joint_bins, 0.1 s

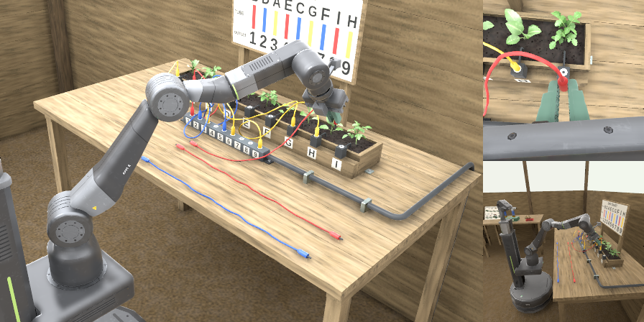R joints 30 46 22 17 79 -38, 717 -370 195, 60 0 -80, 14 -98 11, 10. Torso joints 187. Base. Camera -504 -1163 866, 63 59 -50, 70 -71 4

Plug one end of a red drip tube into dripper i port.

127 131 131 132 117 134 0 128 128 128 128
